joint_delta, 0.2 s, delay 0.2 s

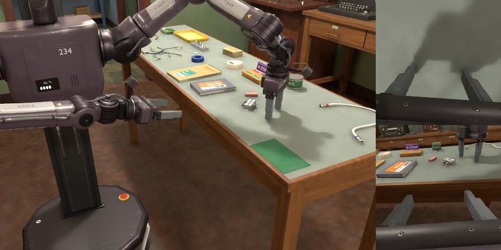R joints 84 8 -104 110 1 -9 -99, 288 303 846, -8 97 -22, 100 9 0, 87. L joints -17 131 -19 81 -55 44 -50, 397 617 816, 0 0 -100, 57 -82 0, 80. Torso joints 507. Camera 1216 -47 1312, -81 35 -47, 41 91 -2

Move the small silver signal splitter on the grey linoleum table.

R500500500501500499500500 L579540460532462532475504
